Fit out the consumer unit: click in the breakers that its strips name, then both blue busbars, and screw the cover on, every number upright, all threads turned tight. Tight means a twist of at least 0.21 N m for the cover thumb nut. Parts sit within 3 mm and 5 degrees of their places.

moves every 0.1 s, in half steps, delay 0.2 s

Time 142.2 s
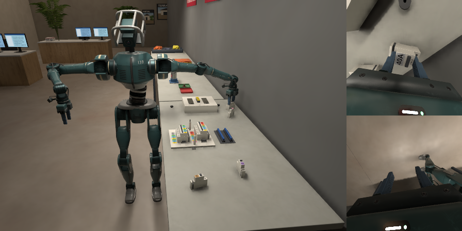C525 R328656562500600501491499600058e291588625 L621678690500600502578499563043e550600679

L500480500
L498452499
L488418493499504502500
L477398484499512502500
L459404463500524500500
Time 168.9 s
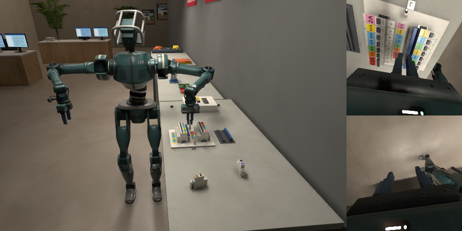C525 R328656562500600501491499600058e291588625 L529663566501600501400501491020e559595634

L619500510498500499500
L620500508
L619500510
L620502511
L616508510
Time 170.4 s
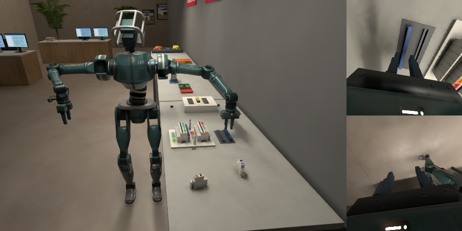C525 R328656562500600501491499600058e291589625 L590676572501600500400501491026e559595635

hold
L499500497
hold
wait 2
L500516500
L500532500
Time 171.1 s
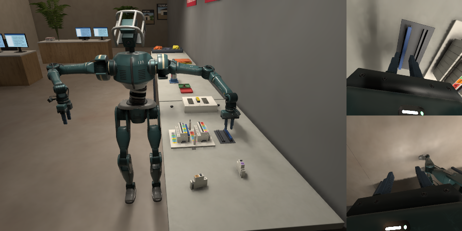C525 R328656562500600501491499600058e291589625 L590676572501600500400501491026e559596635

L499540502
L501534503502498501474
L500522500
L500510500500500500500
L500504500
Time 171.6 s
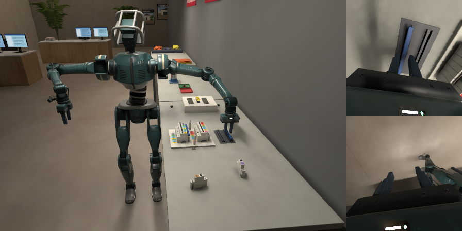C525 R329656562500600501491499600058e291589625 L590683572501600501400501491014e558599632

hold
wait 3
L500480500
L499456502
L493426500499500502500
L480408497499500509500
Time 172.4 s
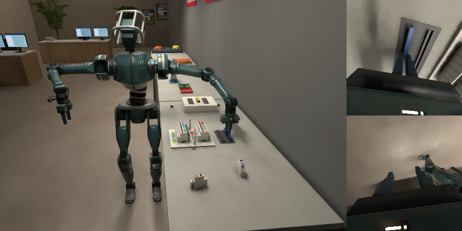C525 R329656562500600501491499600058e291589625 L590681572501600501400501491008e559597634

L452404494498500518500
L423416492498500529500
L396448490497500538500
L381482487497500543500
L394516489497502538500
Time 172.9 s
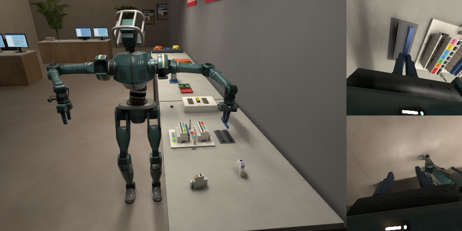C525 R328656562500600501491499600058e291589625 L577659570485599499402485491008e560591640

L421538491498500529500
L455546496498500518500
L480540497
L496522500
L500508500500500500500
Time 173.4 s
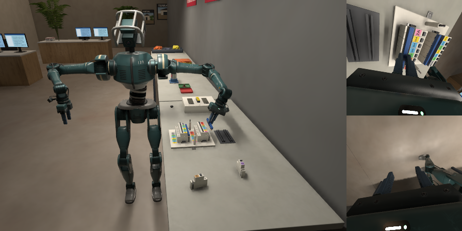C525 R329656562500600501491499600058e291589625 L557664568461592498408461492008e560593639

hold
hold
L496510502
L493518503500498500500
L493520503
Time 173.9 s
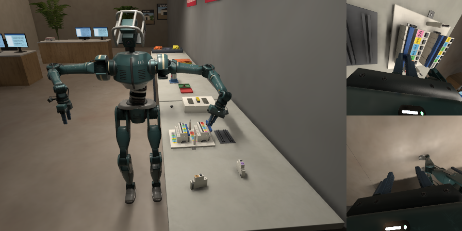C525 R329656562500600501491499600058e291589625 L556667568460592497409460492008e559594638

L496516500
L497512498
L498510499500500500510
L502506501500500500505
L504502500
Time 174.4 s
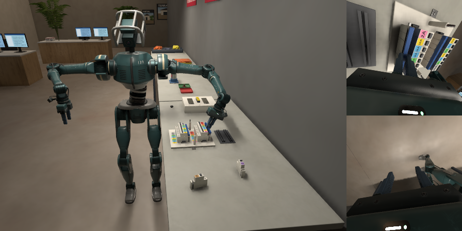C525 R328656562500600501491499600058e291589625 L555672568460592497409460491008e559595638

L506488501500500496500
L508478503502500489500
L502478501502500478500
L496484500503500469500
L491492499504500463500
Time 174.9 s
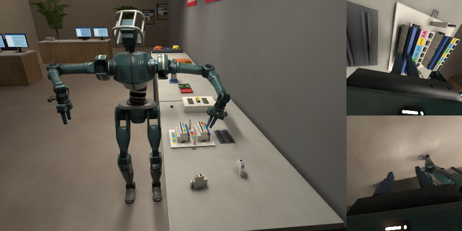C525 R328656562500600501491499600058e291589625 L556670569465594498407465491013e560593639

L491496499504500463486
L492498497501500468500
L494502499501500475500
L496502500502500485500
hold
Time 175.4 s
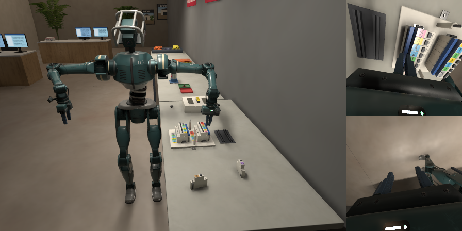C525 R328656562500600501491499600058e291589625 L554668568494600500401494491002e560592640

hold
hold
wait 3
L499502502
hold
L501502503
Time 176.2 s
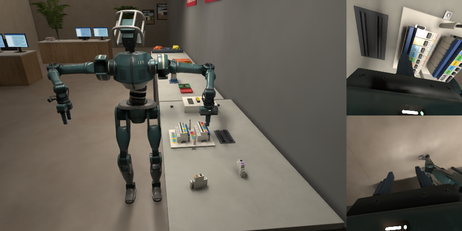C525 R329656562500600501491499600058e291589625 L554668568500600501400500491000e560593639

hold
hold
hold
L498512499
L498524499
L500528500
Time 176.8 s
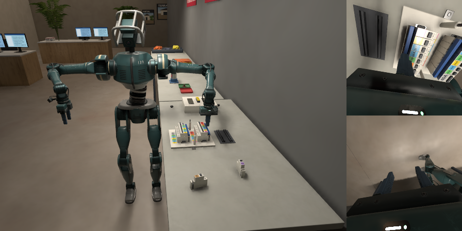C525 R328656562500600501491499600058e291589625 L554668569500600501400500491000e560592640

L500526500
L500528500
L502536501
L502538501
L502536501
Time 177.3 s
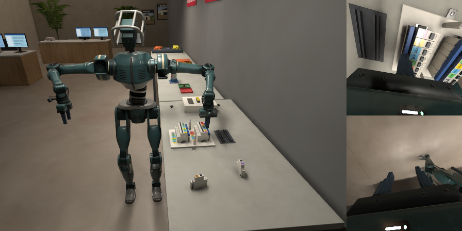C525 R328656562500600501491499600058e291589625 L554672569501600500400501491000e559594638

L502522501
L502504501
L502486501
L500472500
L500474500
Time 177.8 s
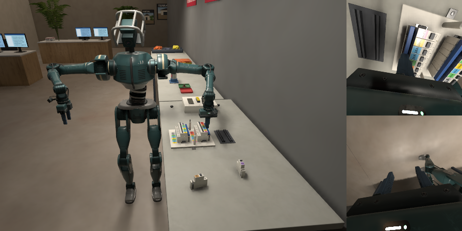C525 R329657562500600501491499600058e291589625 L554672569500600502400500491000e560594639

L500488500
hold
hold
hold
hold
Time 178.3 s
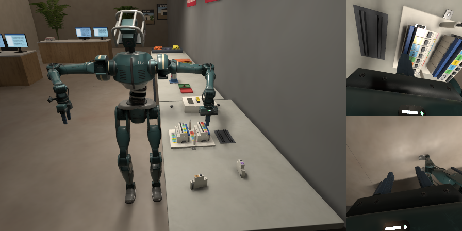C525 R329656562500600501491499600058e291589625 L554668569500600501400501491000e560593640

L500486500
L500472500
L500466500
L500472500
L500484500
hold
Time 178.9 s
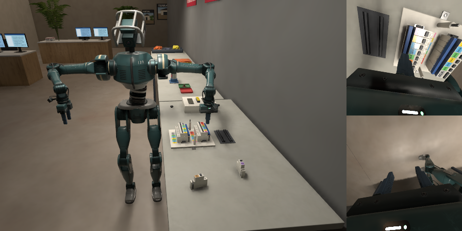C525 R328656562500600501491499600058e291589625 L554662569500600501400500491000e560591641

hold
B500500501
B500498510
B500496527
B499493544
B498491556
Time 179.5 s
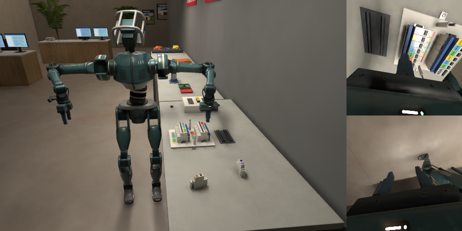C525 R330656560500600501489499599058e291589621 L555661571500600501401500489000e559591645

B498490561
B498491559
B499492549
B499495533
L500500500 B500498515
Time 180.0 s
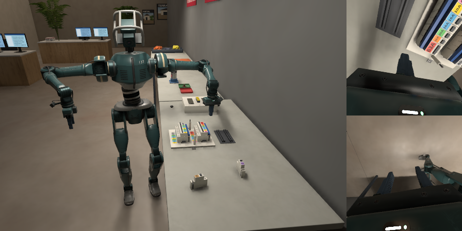C525 R344656544500600501471499596058e295589599 L563661597500600501404501470000e554591669

B500499512
B499499525
B498498544
B498498557
B498497562
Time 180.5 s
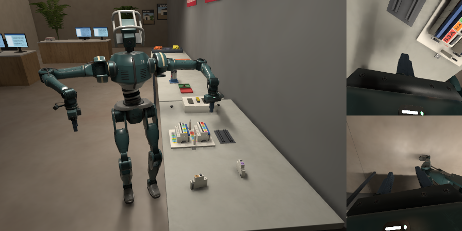C525 R355657537500600501461499592058e301589583 L567661613500600501408501460000e549591686

B498497557
B498497547
B499499531
hold
hold
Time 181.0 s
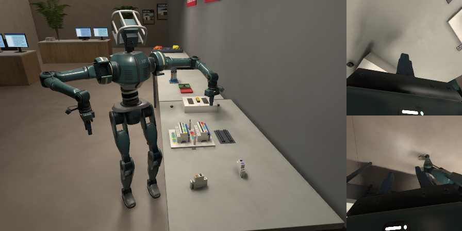C525 R377656527499600501443499582058e314589563 L570661644500600501418500443000e539591711

hold
hold
hold
L500500504500496500540
L493502519500474500540
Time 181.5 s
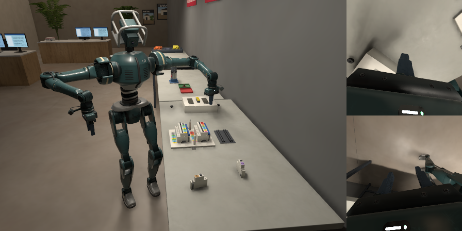C525 R379656526499600501442499582058e314589563 L570661645500600501419500442000e539591711

L486502538500446500540
L481504557500422500536
L478504566500410500500
L476504570500404500500
L476504570499402502500
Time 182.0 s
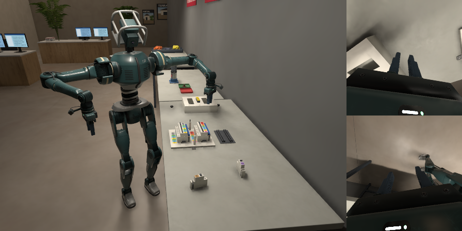C525 R379656527499600501442499582058e314589563 L567662655500600501451501413031e534585720

L477504571499400502500
L477504571502400501500e459466540
L475506571502402501500e458470538
L476504570500402500500
L477504571500402500500
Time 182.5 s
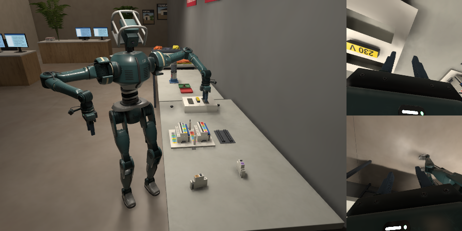C525 R379656526499600501442499582058e315588563 L560663673500600501538501408044e523575731

L477504571499402502500
L476506570499402502500e455472524
L476504565500408500500e457476520
L482502555502424501500e464480516
L487502539502444501500
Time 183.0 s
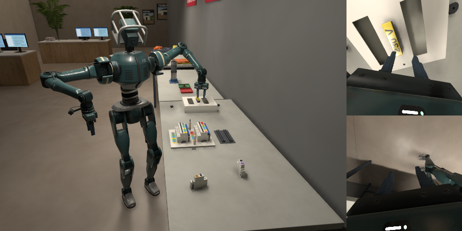C525 R379657526499600501442499582058e314589563 L554664692500600501596500472044e511566738

L495502520500470500500
L499500506500490500500
L500500500
hold
L500504500
